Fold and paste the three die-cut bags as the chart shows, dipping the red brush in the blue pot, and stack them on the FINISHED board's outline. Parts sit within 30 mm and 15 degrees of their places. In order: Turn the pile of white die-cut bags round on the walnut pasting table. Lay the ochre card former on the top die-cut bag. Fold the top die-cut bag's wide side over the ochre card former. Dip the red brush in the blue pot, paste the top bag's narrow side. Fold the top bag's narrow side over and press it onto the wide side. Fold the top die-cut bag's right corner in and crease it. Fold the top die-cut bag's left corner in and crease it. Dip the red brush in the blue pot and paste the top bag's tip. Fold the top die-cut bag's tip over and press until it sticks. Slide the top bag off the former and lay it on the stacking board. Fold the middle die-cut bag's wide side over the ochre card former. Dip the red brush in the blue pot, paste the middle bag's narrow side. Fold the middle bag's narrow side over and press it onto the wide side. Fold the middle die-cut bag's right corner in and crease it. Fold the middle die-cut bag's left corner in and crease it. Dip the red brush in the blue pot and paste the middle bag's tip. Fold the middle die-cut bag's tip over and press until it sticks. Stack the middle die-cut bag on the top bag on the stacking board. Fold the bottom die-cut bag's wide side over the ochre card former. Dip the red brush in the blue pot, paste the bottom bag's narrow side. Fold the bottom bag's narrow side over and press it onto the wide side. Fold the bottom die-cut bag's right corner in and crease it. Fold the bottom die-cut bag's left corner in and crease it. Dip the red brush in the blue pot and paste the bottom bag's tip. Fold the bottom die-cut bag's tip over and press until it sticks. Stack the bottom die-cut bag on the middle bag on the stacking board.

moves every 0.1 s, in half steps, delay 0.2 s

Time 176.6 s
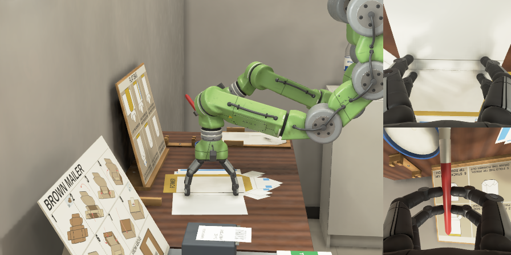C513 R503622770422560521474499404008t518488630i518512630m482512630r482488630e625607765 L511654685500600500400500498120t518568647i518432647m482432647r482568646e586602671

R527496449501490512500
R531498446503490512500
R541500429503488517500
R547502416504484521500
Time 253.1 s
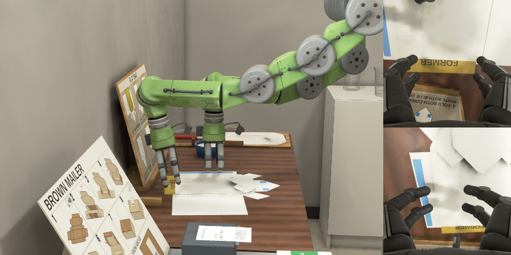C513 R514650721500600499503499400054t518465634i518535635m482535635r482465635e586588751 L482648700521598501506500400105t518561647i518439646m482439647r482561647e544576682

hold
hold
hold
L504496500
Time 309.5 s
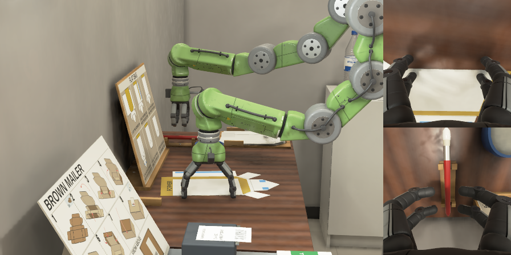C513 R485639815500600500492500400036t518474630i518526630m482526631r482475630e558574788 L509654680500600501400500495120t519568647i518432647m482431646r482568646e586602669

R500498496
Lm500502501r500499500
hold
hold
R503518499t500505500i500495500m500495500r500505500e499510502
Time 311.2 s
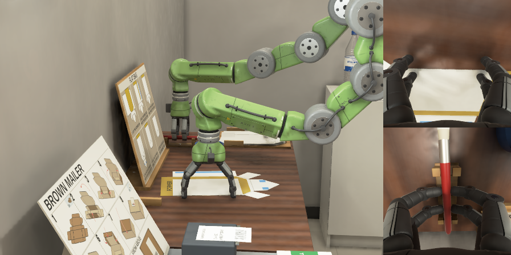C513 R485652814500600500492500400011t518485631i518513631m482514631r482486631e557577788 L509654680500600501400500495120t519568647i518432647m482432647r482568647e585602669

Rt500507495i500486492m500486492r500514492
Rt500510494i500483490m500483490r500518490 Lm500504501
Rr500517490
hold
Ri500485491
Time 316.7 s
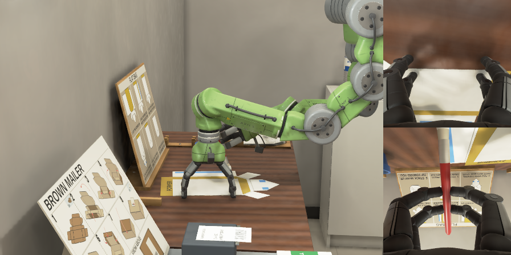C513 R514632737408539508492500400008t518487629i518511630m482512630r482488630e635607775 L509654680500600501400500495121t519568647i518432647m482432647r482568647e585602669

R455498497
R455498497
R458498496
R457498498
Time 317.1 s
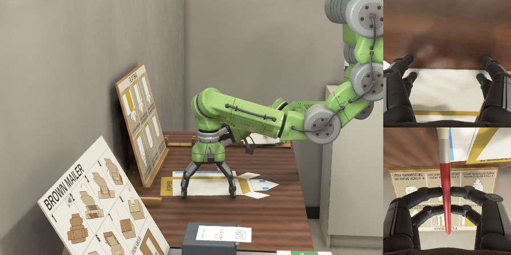C513 R505633736408539507492500400008t518487629i518511630m482512630r482488630e629609770 L509654680500600501400500495121t519568647i518432647m482432647r482568646e585602670

R457500498
R457498498
R458498496
R458498496
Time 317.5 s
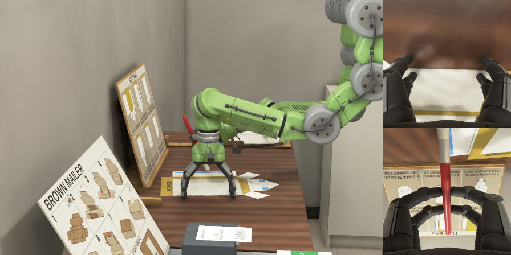C513 R496633736408539507492500400008t518487629i518511630m482512630r482488630e622609766 L509654680500600501400500495121t519568647i518432647m482432647r482568646e585602670

R458500496 Lr500497502
R458498496
R457498498
R457500498 Lr500497501
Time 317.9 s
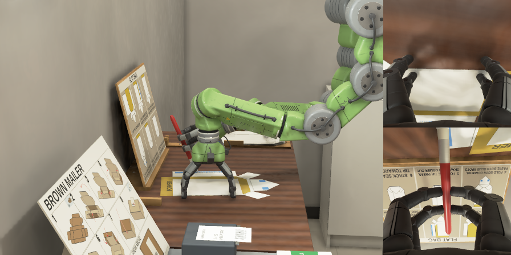C513 R486633735408539507492500400008t518487629i518511630m482512630r482488630e614609762 L509654680500600501400500495121t519568647i518432647m482432647r482568646e585602670

R457500498
R457500498
R461496498
R478478499
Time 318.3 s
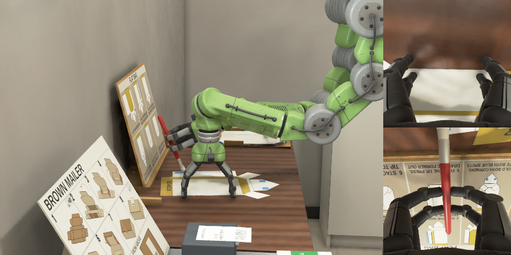C513 R476633735408539507492500400008t518487629i518511630m482512630r482488630e605608759 L509654680500600501400500495121t519568647i518432647m482432647r482568647e585602669

R501458507
R527450523
R545452540 Lr500498500
R552454550
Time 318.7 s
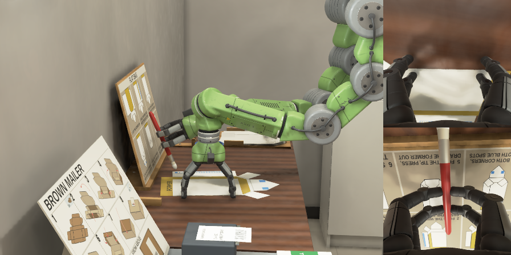C513 R471629735408539507492500400008t518487629i518511630m482512630r482488630e601607758 L509654680500600501400500495121t519568647i518432647m482432647r482568647e585602669

R550456549
R533472530
hold
hold
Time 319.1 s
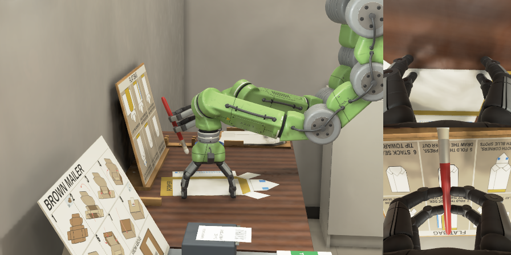C513 R481619744408539507492500400008t518487629i518511630m482512630r482488630e612607762 L509654680500600501400500495121t519568647i518432647m482432647r482568646e585602669

Lr500497501
Lm500504501
hold
hold
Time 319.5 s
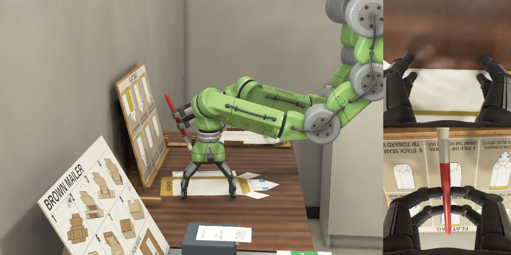C513 R483618745408539507492500400008t518487629i518511630m482512630r482488630e613607763 L509654680500600501400500495121t519568647i518432647m482432647r482568646e585602669

R502500501
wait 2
Lr500497502
hold
R505502518500500491500
R514504546499502478500 Lr500497501
R521506566497502468500 Lm500503502
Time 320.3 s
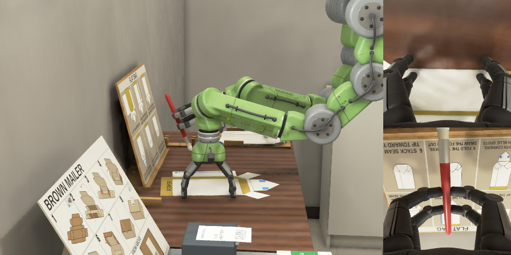C513 R483618746408539507492500400008t518487629i518511630m482512630r482488630e613607763 L509654680500600501400500495121t519568647i518432647m482432646r482568647e585602669

R523510572496500465500
R524510572497500463500
R527512571499500464500
R528512570499500464500 Lr500498500
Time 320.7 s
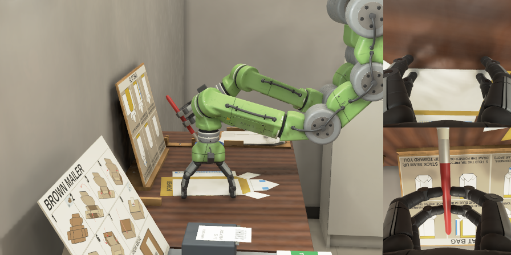C513 R487620758418557507491499400008t518487629i518511630m482512630r482488630e612604763 L509654680500600501400500495121t519568647i518432647m482432647r482568647e585602669

R525516571497500463500t500508495m500484490 Lm500504501
R518518572497500463500 Lm500504500
R512522571499500464500
R503526571499500464500
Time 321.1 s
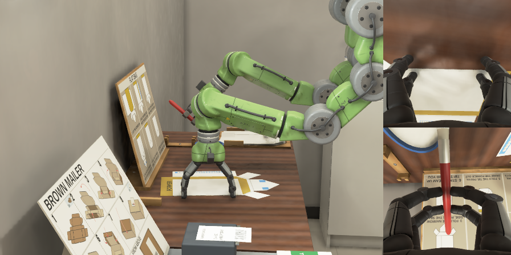C513 R493624775438578505492499400008t518487629i518511630m482512630r482488630e606601765 L509654680500600501400500495120t519568647i518432647m482432647r482568647e585602669

R494528572497502463500 Lm500503501
R484530574497502463500
R476534573499500464500
R472534573499500464500
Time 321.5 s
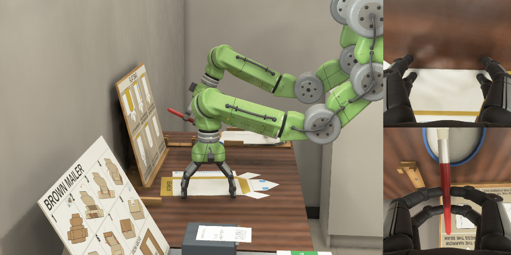C513 R494631790460592503491499400008t518487629i518511630m482512630r482488630e593595771 L509654680500600501400500495120t519568647i518432647m482432646r482568646e585602669

R472536573499500464500
R474538567498500466500
R477540562499500469500
R483542547500500476500
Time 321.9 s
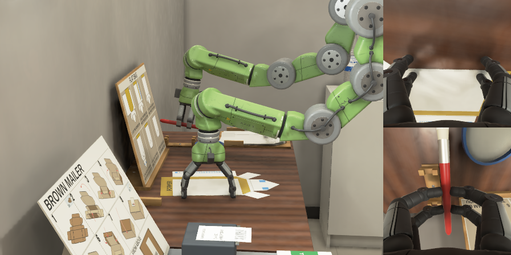C513 R488639806486599500492499400008t518487629i518511630m482512630r482488630e573585780 L509654680500600501400500495120t519568647i518432647m482432646r482568646e585602669

R491542525
R499540506 Lr500498501
R503532499
R503520499
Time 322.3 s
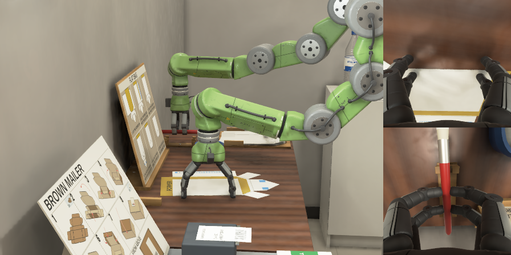C513 R485648815501600499492499400008t518487629i518511630m482512630r482488630e557574788 L509654680500600501400500495120t519568647i518432647m482432646r482568646e585602669

R501508498 Lm500504501
R501504498
hold
hold
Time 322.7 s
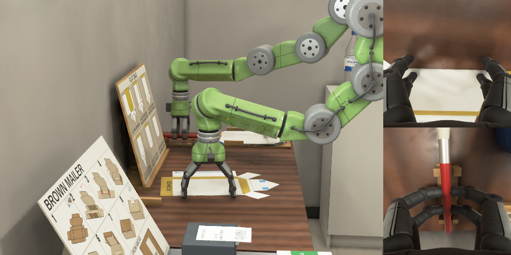C513 R486652815500600500492500400008t518487629i518511630m482512630r482488630e557575788 L509654680500600501400500495120t519568647i518432647m482432647r482568647e585602669

Rt500507497i500486492m500486492r500515491
Rt500503499i500493497m500493497r500507497
Rt500499500i500499500m500499500r500501500 Lm500503502
Ri500501500m500501500r500499500
Rt500499499m500501499
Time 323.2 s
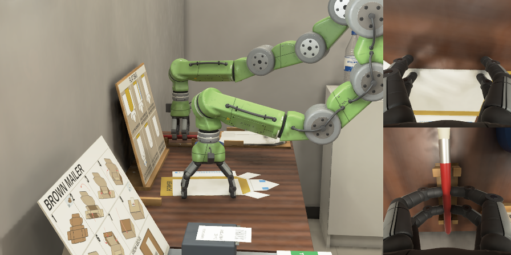C513 R485652815500600500492500400008t518487629i518511630m482512630r482487630e557575788 L509654680500600501400500495120t519568647i518432647m482432646r482568647e585602669

Rt500498499i500501499m500502499r500499499
R503484499t500496500i500503500m500503500r500497500 Lm500503501
R503464497t500490502i500511500m500511500r500489500
R509440491t500486501i500517500m500515500r500485500e512510492 Le500500500
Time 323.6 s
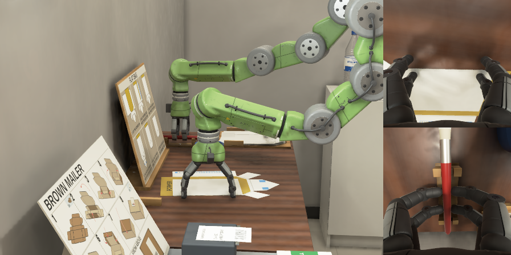C513 R485652815500600500492500400013t518485629i518514630m482514630r482486630e557575788 L509654680500600501400500495120t519568647i518432647m482432647r482568647e585602669

R519428478500502500500i500513500e522516486 Lm500503500
R540444455499504502500e544530471 Le502504501
R561470429498504504500t500499500 Lm500503500r500498501
R572490414498506504500t500500501
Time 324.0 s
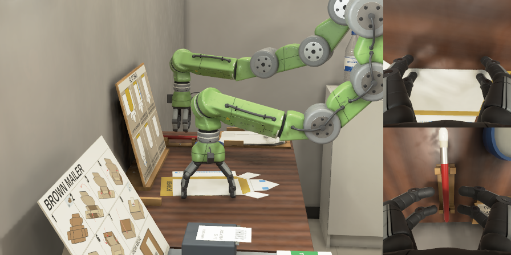C513 R487641813499600500491500400040t518472630i518528630m482527631r482473630e560577786 L509654680500600501400500495120t519568647i518432647m482432647r482568647e585601669

R566492411497506503500
R553496407497506503500
R537500403497506503500
R522502398497506503500
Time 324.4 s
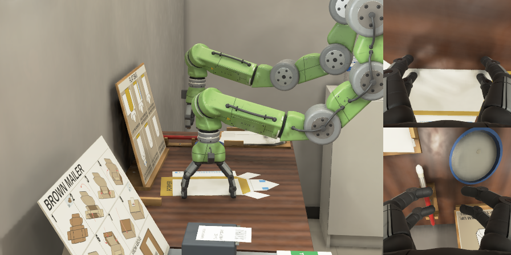C513 R500637797495600499487499401044t518470631i518530631m482530630r482470630e576587777 L509654680500600501400500495120t519568647i518432647m482433646r482569647e585602669

R508504394497506503500 Lm500502501
R494504392497506503500
R487506389498506504500 Lr500497501
R485506388498506505500
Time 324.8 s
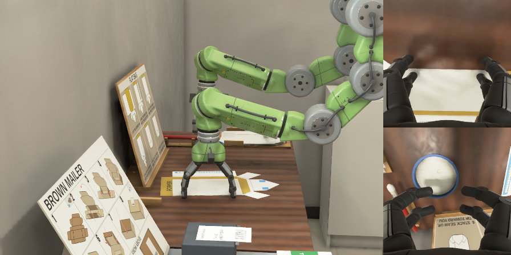C513 R505637776492600498483497402044t518470631i518530630m482530630r482470630e585589768 L509654680500600501400500495120t519568647i518432647m482432646r482568647e585602669

R488508391498506505500
R492522402498506505500
R496540412498506505500
R502564428498506505500
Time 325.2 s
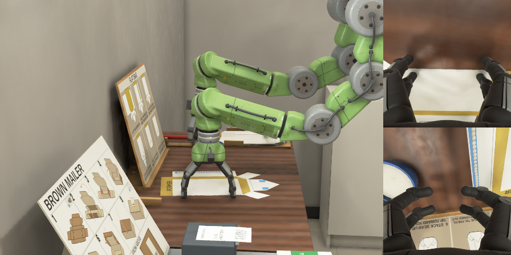C513 R502638752489599498478496403044t518470631i518530631m482530630r482470630e585589761 L509654680500600501400500495120t519568647i518432647m482432646r482568647e585602669

R509580445498504505500 Lr500497500
R508564468
R505538489
R501520498
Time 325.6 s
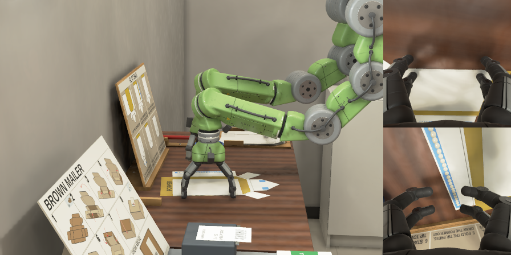C513 R502651736486599498474494404044t518470631i518530631m482530630r482470630e586593756 L509654680500600501400500495120t519568647i518432647m482432646r482568647e585602669

R503514499
Lm500503502
hold
Lr500497502
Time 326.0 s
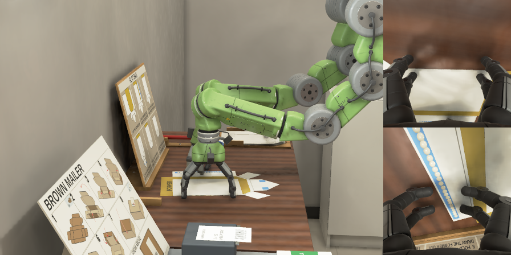C513 R502657735485599497474493404044t518470631i518530631m482530630r482470630e586595756 L509654680500600501400500495120t519568647i518432647m482432646r482568646e585602669

R502502501
hold
R502502496 Lm500502500r500498501
R501502492 L504506500
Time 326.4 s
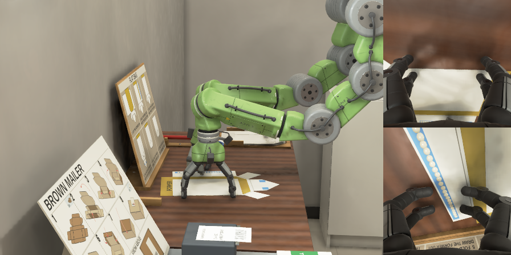C513 R502657735485599497474493404044t518470630i518530631m482530630r482470630e586595756 L509654680500600501400500495120t519568647i518432647m482432647r482568647e585602669

R502502490
R502500490497502501500
R502496495485502504500e511514509 Le500500500
R503490497475500506500
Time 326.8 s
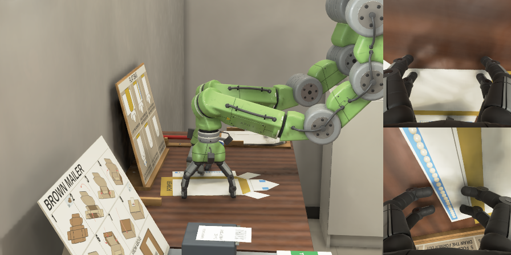C513 R502657734485599497474494404044t518470630i518530631m482530630r482470630e586594755 L509654680500600501400500495120t519568647i518432647m482432647r482568647e585602669

R503486497475500506500 Lr500498500
R503484497482500505500
R502486496489500504500t500504499
R501488494
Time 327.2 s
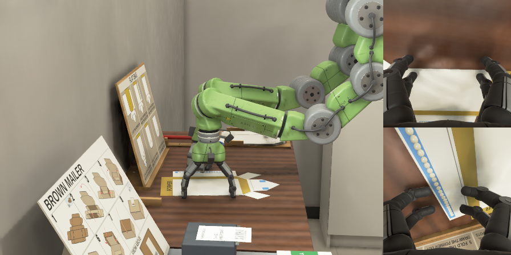C513 R502655733482597485475481405047t518467632i518530631m482530630r482470630e589597758 L509654680500600501400500495120t519568647i518432647m482432647r482568647e585602669

R501486487500502500500t500505498
R501480483503502499500t500506498
R501478483t500506498
R502478481505500498500t500504499
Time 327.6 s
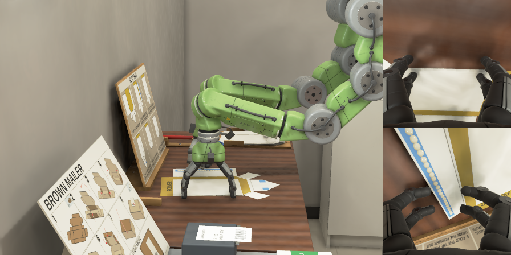C513 R502653732480596481475477406046t518468631i518530631m482530630r482470630e590597759 L509654680500600500400500495120t519568647i518432647m482432647r482568646e585602669

R503480479508500497500t500501500
R502482477508498497500t500500501 L503504499
R502486472505492498500t500499501 Lr500497501
R501490468504484500500
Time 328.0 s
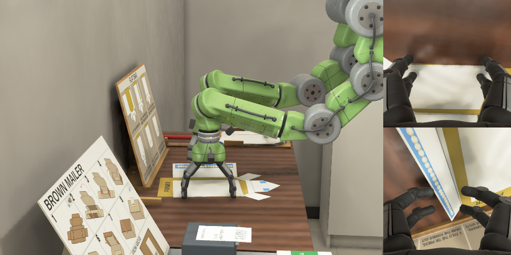C513 R503648728481597485474481405042t518472630i518530630m482530630r482470630e588595756 L509654680500600501400500495120t519568647i518432647m482432647r482568646e585602669

R502496466504480500500
R504500467504478500500t500499500
R507506466503478499500
R509516467500480500500 Lm500503501
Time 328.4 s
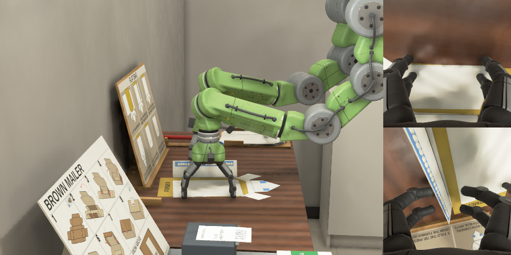C513 R503646722484598488484485402043t518471631i518530631m482530630r482470630e586593753 L509654680500600501400500495120t519568647i518432647m482431647r482568646e585602669

R509522471497480501500
R508526477496480500500 Lm500504501
R505522480493488501500 Lr500497502
R503520484491496500500
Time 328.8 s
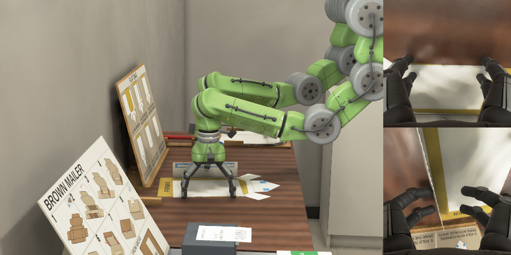C513 R504649715486598486499486401044t518470630i518530631m482530630r482470630e585593751 L509654680500600501400500495120t519568647i518432647m482431646r482568646e585602669

R503518488
R502516495
hold
Lr500497500
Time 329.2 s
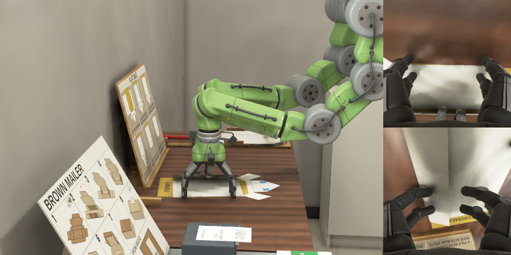C513 R505654711487597481505481402044t518470630i518530631m482530630r482470630e585594751 L509654680500600501400500495120t519568647i518432647m482432647r482568647e585602669

R502500501
hold
hold
hold
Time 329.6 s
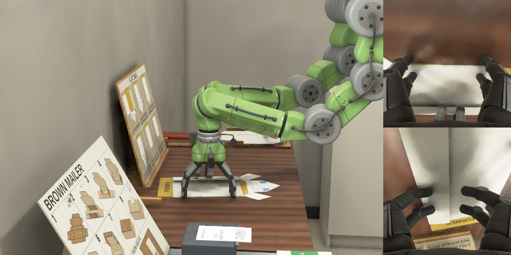C513 R505655710487597481505481402044t518470630i518530630m482530630r482470630e585595751 L509654680500600501400500495120t519568647i518432647m482432646r482568647e585602669

R528500506 L504508500m500504501
R555500509 L504512500
R569500512499500502500 Lr500498501
R569500513t500500501
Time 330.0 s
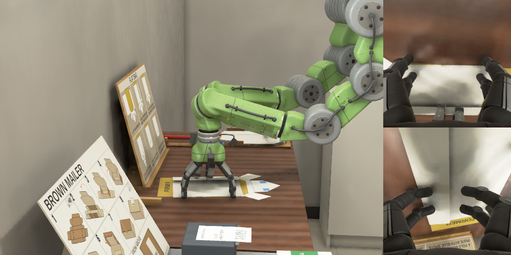C513 R507655711487597481505481402044t518470630i518530630m482530630r482470630e587595751 L509654680500600501400500495120t519568647i518432647m482431646r482568646e585602669

R567502513
R561502510500500500500
R537508506
R514514502
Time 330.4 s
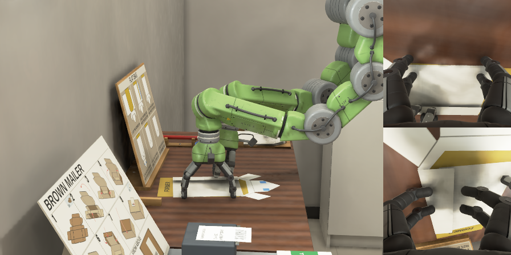C513 R521655713486597480505481402044t518470631i518530631m482530630r482470630e601599756 L509654680500600501400500495120t519568647i518432647m482432646r482568646e585602669

R502514501t500499500 L503512499m500504502
R498512499
R479510497 Lm500505502r500497501
R458510496t500498503
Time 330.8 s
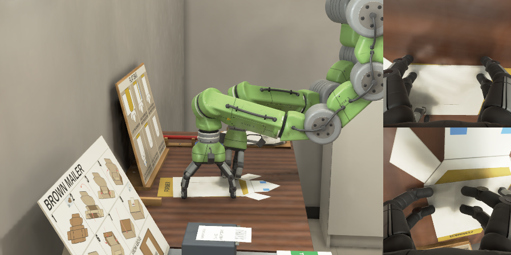C513 R526656714485597481505481402043t518471629i518530630m482530630r482470630e605600758 L509654680500600501400500495120t519568647i518432647m482432646r482568646e585602669

R444508497t500497504
R442508498
R440508497t500495505
R442508498
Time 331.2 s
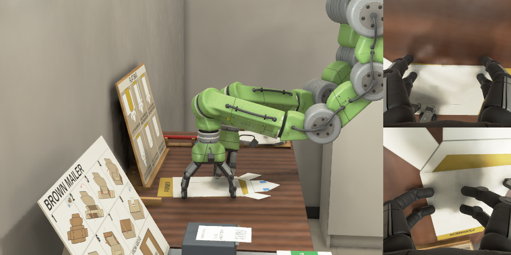C513 R519656714486597481505482402041t518473628i518530631m482530630r482470630e598599755 L509654680500600501400500495120t519568647i518432647m482432647r482569646e585602669

R442508498t500494505
R442510498t500494505
R441510500t500493505
R442510498
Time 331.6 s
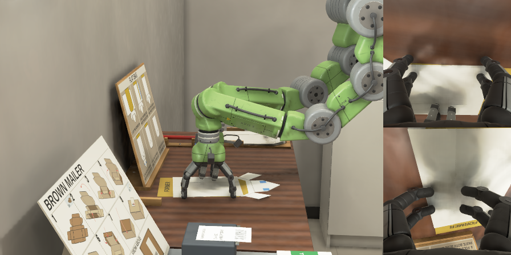C513 R507656713486597481505482402042t519472629i518530630m482530630r482470630e587595752 L509654680500600501400500495120t519568647i518432647m482432647r482568646e585602669

R444510499t500493505 Lr500496502
R442510498
R441512500t500493504
R442512498
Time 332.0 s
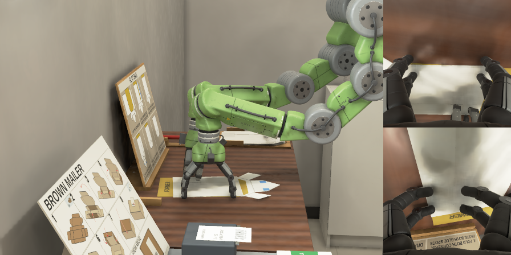C513 R495655712486597481505482402043t519471630i518530631m482530630r482470630e576591749 L509654680500600501400500495120t519568647i518432647m482432647r482569646e585602669

R442512498
R445512499t499494504
R467502500
R488492497t499495504 Lm500504501r500495501
